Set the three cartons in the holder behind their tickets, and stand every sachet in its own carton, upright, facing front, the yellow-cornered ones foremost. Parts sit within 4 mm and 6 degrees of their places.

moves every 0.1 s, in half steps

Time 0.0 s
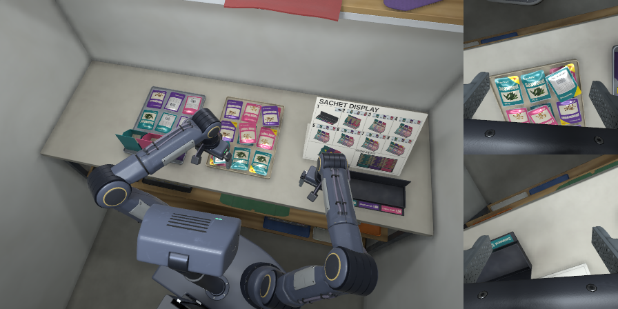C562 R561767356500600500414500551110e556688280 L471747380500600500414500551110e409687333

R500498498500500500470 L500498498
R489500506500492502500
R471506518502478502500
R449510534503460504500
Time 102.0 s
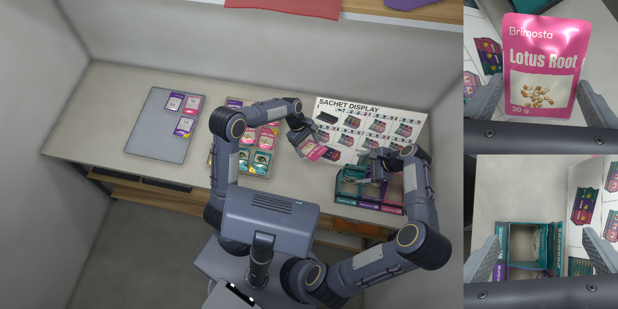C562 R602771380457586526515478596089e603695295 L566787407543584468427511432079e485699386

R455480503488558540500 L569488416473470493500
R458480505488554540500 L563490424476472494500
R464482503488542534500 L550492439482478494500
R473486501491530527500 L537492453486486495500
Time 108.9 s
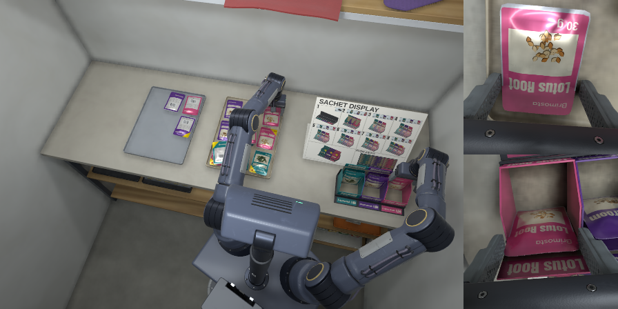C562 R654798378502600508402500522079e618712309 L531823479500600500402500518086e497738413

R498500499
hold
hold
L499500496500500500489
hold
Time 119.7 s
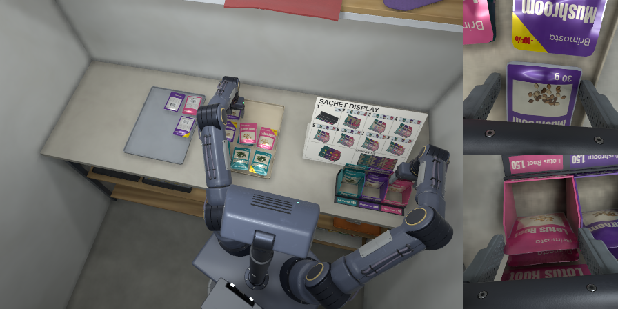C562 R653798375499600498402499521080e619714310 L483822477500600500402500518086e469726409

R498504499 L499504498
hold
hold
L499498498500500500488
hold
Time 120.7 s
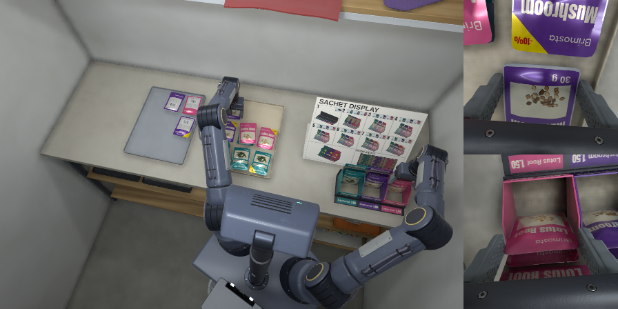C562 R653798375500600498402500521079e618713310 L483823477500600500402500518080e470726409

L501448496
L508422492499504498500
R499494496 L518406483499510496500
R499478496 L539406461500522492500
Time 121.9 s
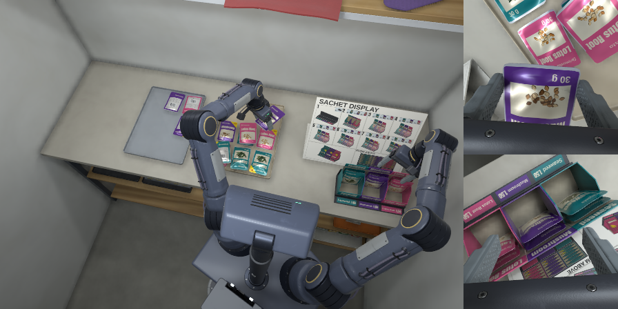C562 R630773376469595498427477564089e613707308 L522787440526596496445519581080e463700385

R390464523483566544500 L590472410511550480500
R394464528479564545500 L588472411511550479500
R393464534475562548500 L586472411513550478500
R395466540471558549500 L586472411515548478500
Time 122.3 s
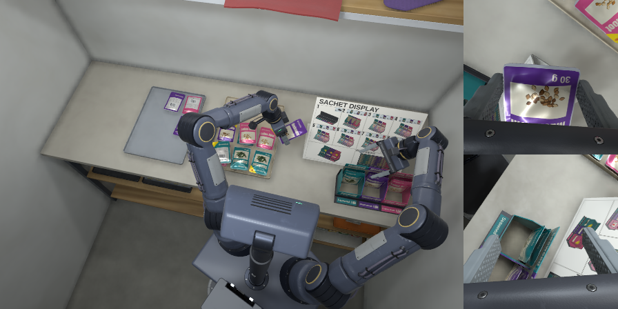C562 R607766383440580505472473592089e611706309 L541781421538592493481515597080e463696380

R402468542471554547500 L584472412515544478500
R406468545471550547500 L580474417515542479500
R414470543470544545500 L571474424516538481500
R433476536476534535500 L555478440514530484500
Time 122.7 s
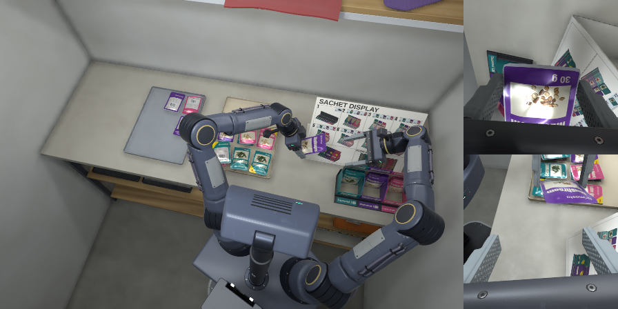C562 R588759393420559514512493599089e610706312 L557776404549587490512504599080e464694378

R453482527482524525500 L542482454512522489500
R475490515489512515500 L522490474505512495500
L506496490501504498500
hold
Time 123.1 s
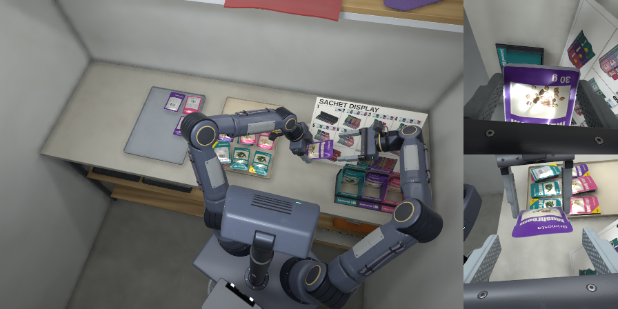C562 R584758396416553516520501598089e609707313 L562775400551585490520500598080e465694378

hold
L499498498
hold
R490504501
R474514503
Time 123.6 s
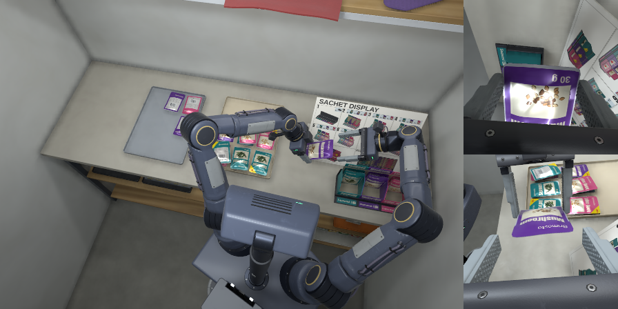C562 R583758396416552517520500598089e609707313 L562774400551585490520500598080e465694378

R464520505502500499500
R464520505
R474514505
R482510503
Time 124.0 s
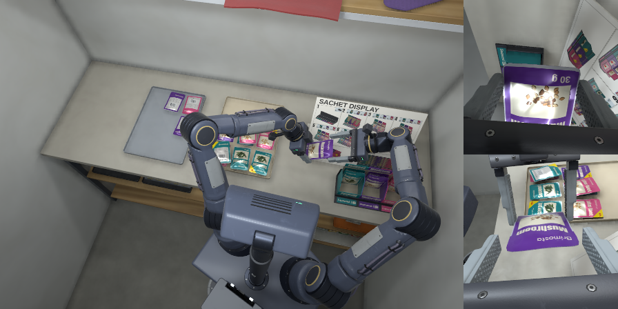C562 R576762397417552517520500598089e608707315 L561775400551585490520500598080e465694378

R489506499500500500488
hold
hold
R499498498
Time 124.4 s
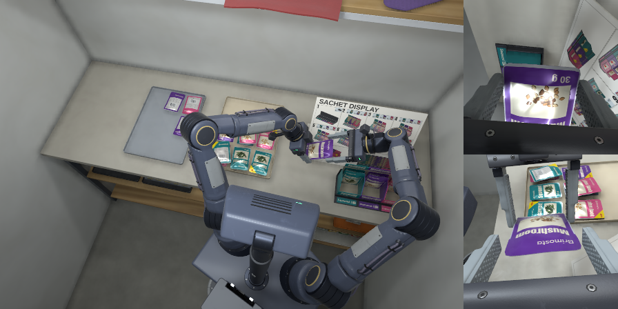C562 R575763397416552517520500598083e608707315 L562775400551585490520500598080e465694378

hold
hold
L500500500500500500513
hold
hold
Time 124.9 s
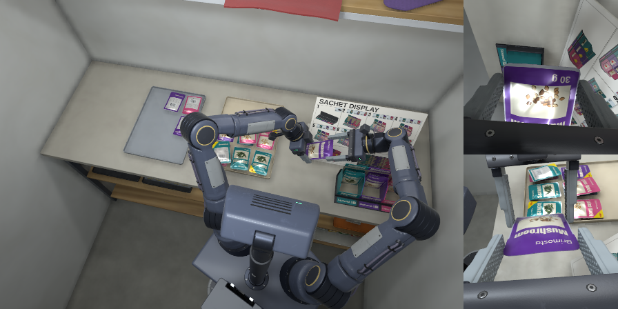C562 R575763398417552517520500598080e608707315 L562775400551585490520500598085e465694378

L498498499
hold
hold
R513490495 L491484498
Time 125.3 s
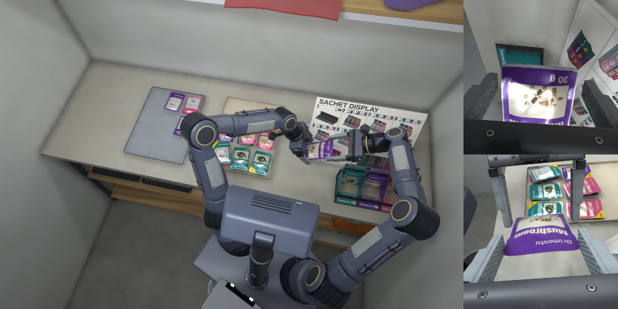C562 R575763397416552517519500598080e608707315 L561774400551585489520500598093e465694378

R539474490501498498500 L474460503500498500500
R559464482511492485500 L453462517493486506500
R570462475522480467500 L432490532484466517500
R571470471529468453500 L421522546477446525500
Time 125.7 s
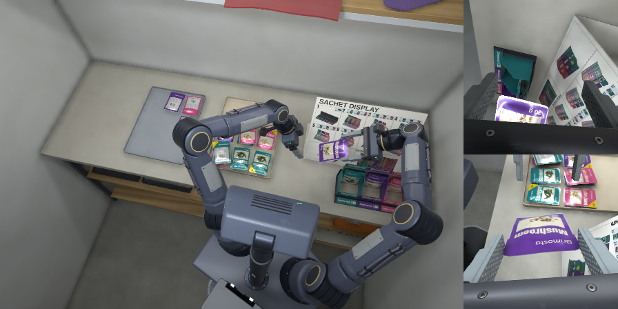C562 R589756393425564515508486599080e608705312 L550770405546588491502509600093e461692371

R567478470530460449500 L417542553476436527500
R565486471529452447500 L417550555476432527500
R566492468529446447500 L416554557477428529500
R564502469524444450500 L418554557480430528500
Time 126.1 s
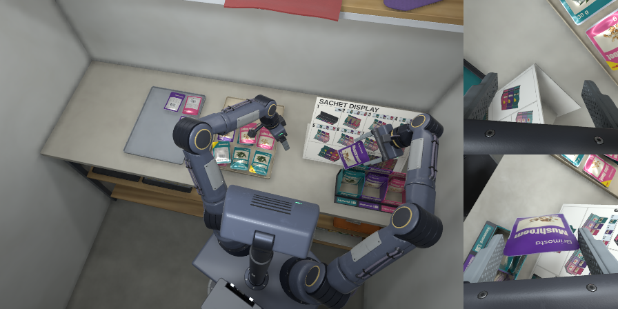C562 R603754387450586509465470589080e605701309 L532781418531595495450521584093e461692372

R566508466520440451500 L417554555484428527500
R566514466515436455500 L416554557489426528500
R565522464512434458500 L418550557491428527500e511516532
R565532464506436461500 L422548556494430524500
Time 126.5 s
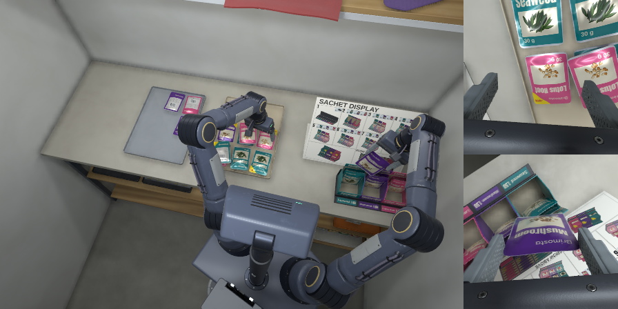C562 R617758380478598502420481557080e604699306 L514793430513599497411513543093e463695378

R565538464503436464500 L425546553497432521500
R556538471501444471500 L439538543501442518500
R545534476498456478500 L451530534502454516500
R528524482498472486500 L468518521501472510500
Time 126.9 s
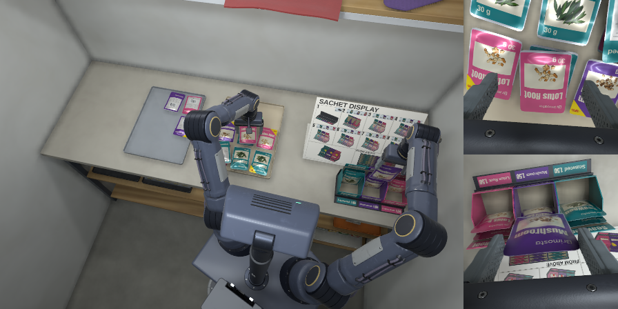C562 R629766375497600497403498524080e604698303 L502801439501600500400501505093e466698384

R510508491498488494500 L487506507501488504500
R501500496
hold
hold
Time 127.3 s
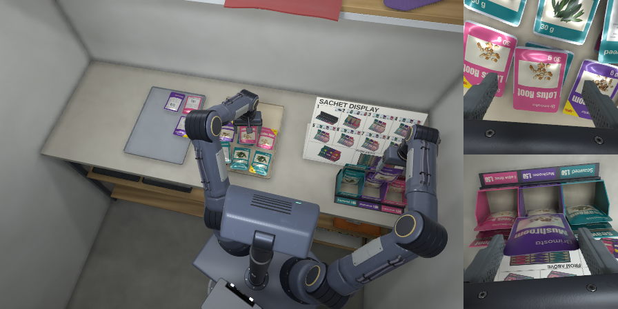C562 R629766374499600496402500521080e604698303 L501801440500600500400500502093e467698385

R498516501502500499500 L501520520500502500493
R499536502504500499500 L503542543
R499552502 L503558543
R500560500e517514508 L501560527
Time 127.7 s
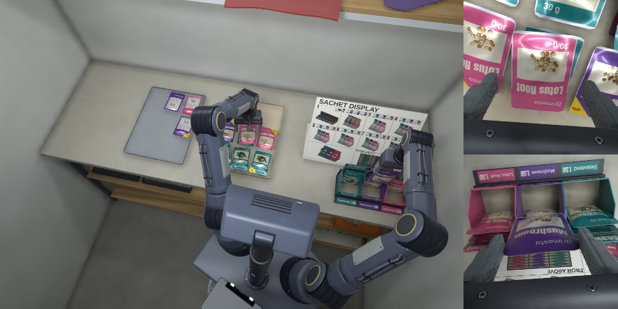C562 R629775375500600498402500521080e605699303 L502811448500600499400500503090e470704392

R500570500 L499552513
R501574502 L501536502
R500572500 L499526498
R500558500 L499518498
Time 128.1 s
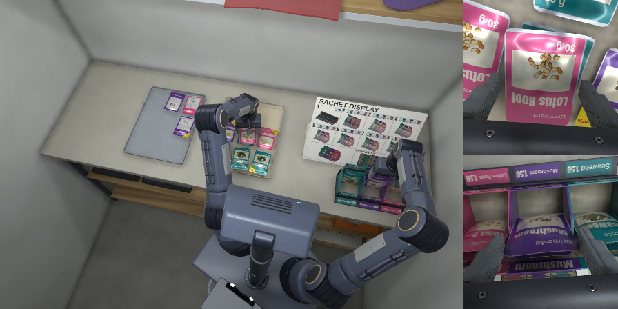C562 R629790376499600498402500521080e609703306 L502819449500600500400500503086e472708397

R500546500 L499510498
R500532500 L499504498500500500489
R500522500
R500516500
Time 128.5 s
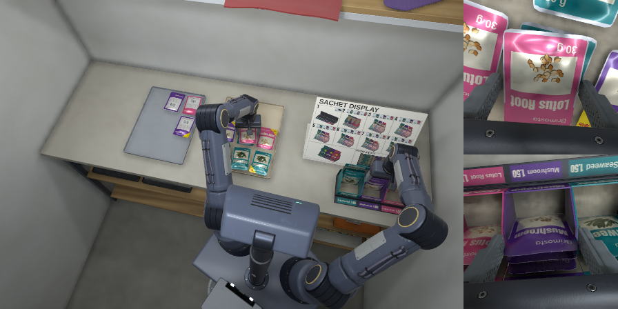C562 R629797377499600498402500521080e610705309 L502820449500600500400500503086e472709398

R499512498
R499508498
R499504498
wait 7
L498498499
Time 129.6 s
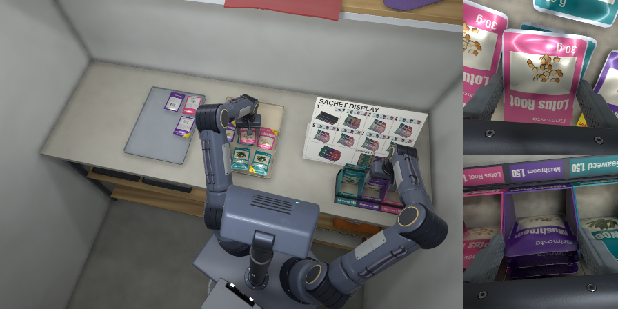C562 R630799377499600498402500521080e611706309 L502820449500600500400500503079e472709398

hold
hold
hold
R499498498
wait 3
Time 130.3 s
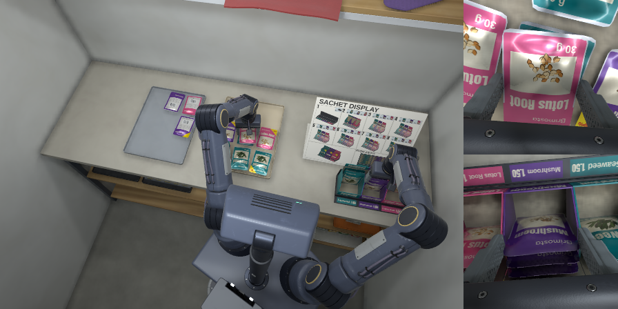C562 R630799377499600498402500521080e611706309 L501820449500600500400500503079e472709398

R499498498500500500503 L499476496
L503452495500502500500
L512432489499508498500
R499496496 L523426477499516496500
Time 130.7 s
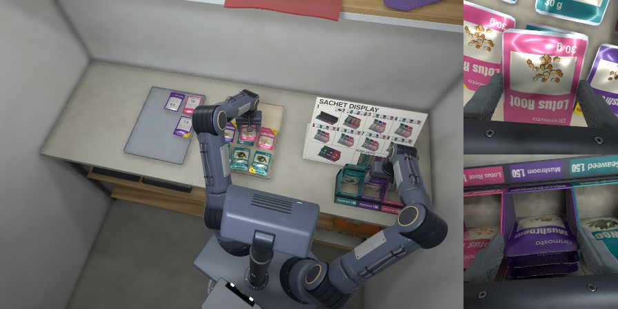C562 R630799377499600498402500521083e611706310 L503809447501600500400501507079e470705393

R499482496 L545428459497530490500
R499462498 L564436444498544486500
R498442499500502500500 L576444435500552484500
R493430498501508504507 L583450431500554484500
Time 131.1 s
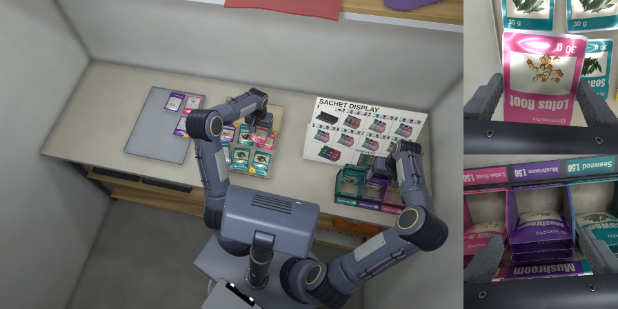C562 R629790376499600498402500522089e609703308 L517796436511599498409511539079e468699385

R478432495498528517500 L583454431501554481500
R464438495495548530500 L585456430503554481500
R454450498493558537500 L587460430507554480500
R452458500492562541500 L589460431508554477500
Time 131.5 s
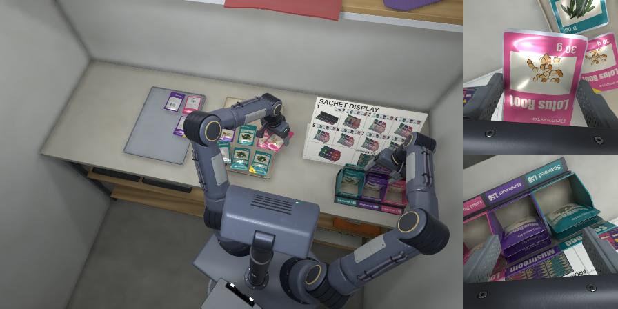C562 R621777376476597499419481555090e608702305 L536787421523597494434520573079e467696381

R452462504488564542500 L590462433508554477500
R452464506484562541500 L590464433511552479500
R451466511481558544500 L590464433515552478500
R454464512477556545500 L590464433517552477500e513506511
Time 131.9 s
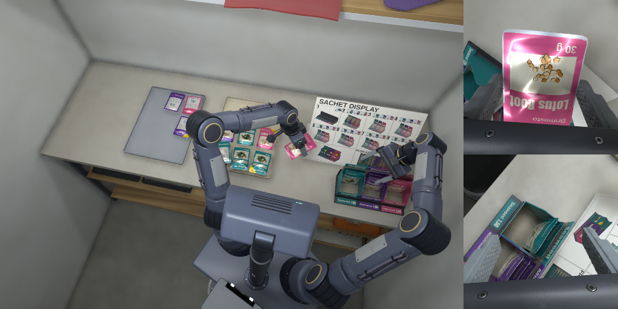C562 R611770378447585505460470587090e610703305 L556779407536593492471519594079e469695380

R455462516473554546500 L592466434517550477500
R456462520473552546500 L591468437519546477500
R458462519471548547500 L582470443519542478500
R460464521468544545500 L573472448518538481500
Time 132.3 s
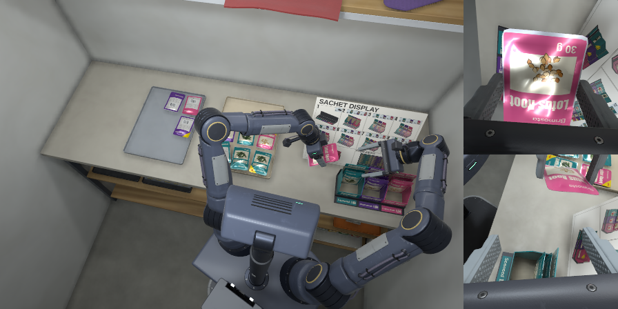C562 R602762383425564513504485599090e612705307 L575773394547588490507508599079e474696383

R468470519473534538500 L559478458515530486500
R475476515480522528500 L544484470512520489500
R486486508490512517500 L522490482507510494500
R494494502
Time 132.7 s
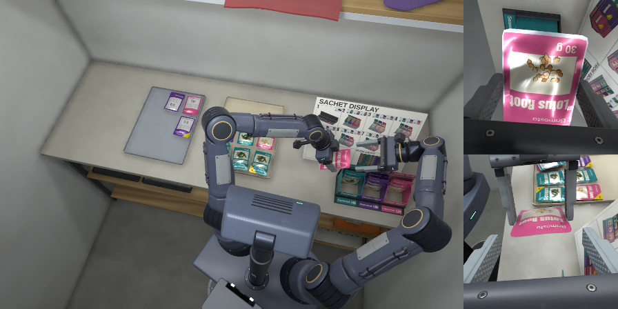C562 R598758386416552517520500598090e613707308 L583770388551585490520500598079e478697384

L498498499499500498500
hold
hold
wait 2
R498498499 L498500501
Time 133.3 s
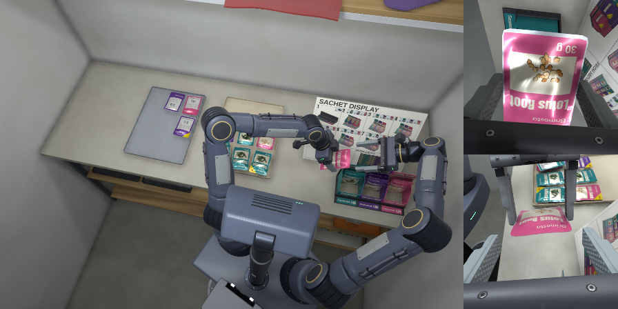C562 R598758386416552517520500598090e613707308 L583770389552585490520500598079e478697384

R496498499 L496500501
hold
hold
hold
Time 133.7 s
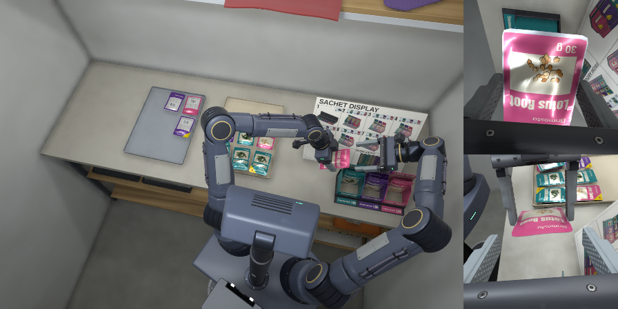C562 R598758386416552517520500598090e613707308 L582771389552585490520500598079e478697384

R482510503499500498500
R466520505
R462520506
R467516507
